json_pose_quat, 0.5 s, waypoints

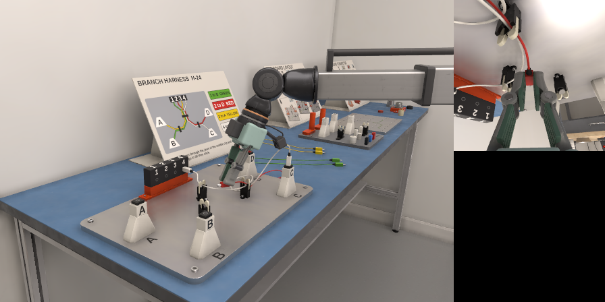R 836 460 78, 20 36 -91, -87 50 0, 10. Base. Camera 391 1113 383, 54 -79 -29, -82 -57 2
{"arm": {"position": [0.836, 0.460, 0.078], "rotation": [0.183, -0.489, 0.846, 0.107], "gripper": 0.010}, "base": [0.000, 0.000, 0.000]}

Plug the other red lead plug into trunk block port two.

{"arm": {"position": [0.889, 0.482, 0.090], "rotation": [0.219, -0.103, 0.970, 0.022], "gripper": 0.000}}
